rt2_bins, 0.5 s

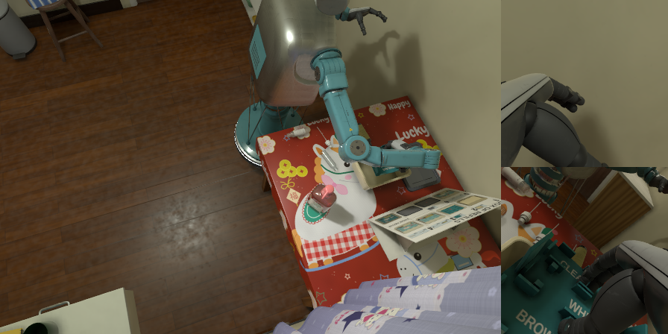R 367 -512 820, -1 0 -100, -8 100 0, 45, tips 16 14 124, 21 74 126, 4 74 125. L 462 100 943, 41 -90 -14, -90 -37 -22, 96, tips 15 12 123, 21 -106 124, 4 -106 125. Base. Camera -368 -939 2061, 10 36 -93, 98 -19 3

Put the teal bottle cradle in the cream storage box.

0 119 122 127 128 127 138 174 128 128 128 128 128 128 128 128 128 128 128 128 128 128 128 0 128 128 128 128 128 128 128 128 128 128 128 128
